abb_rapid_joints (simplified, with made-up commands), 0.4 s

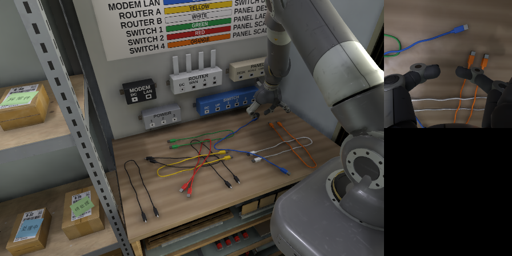R joints 11 52 -29 97 42 34 24, 603 -341 89, 22 -11 -97, -25 -97 5, 26, tips 0 -26 158, 30 124 157, 0 24 160, -30 124 157. Torso joints 884. Base. Camera 2 438 711, 68 -44 -59, -56 -82 -4
MoveAbsJ [11.2,51.6,-29.0,96.8,41.7,34.5,24.2], v10, fine, tool0;
g_MoveTo 26.5;
Set_thumb [0.0,-26.0,157.9];
Set_index [30.3,124.3,157.0];
Set_middle [0.0,23.8,160.0];
Set_ring [-30.3,124.4,156.8];
Set_torso [884.2];
Set_base [0.0,0.0,0.0];

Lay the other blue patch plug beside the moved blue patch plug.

MoveAbsJ [0.3,62.6,-43.0,88.1,45.3,39.7,59.0], v150, fine, tool0;
g_MoveTo 26.8;
Set_thumb [0.0,-25.8,158.0];
Set_index [30.3,124.3,157.1];
Set_middle [0.0,23.8,159.7];
Set_ring [-30.3,124.0,157.2];
Set_base [0.2,0.0,0.0];
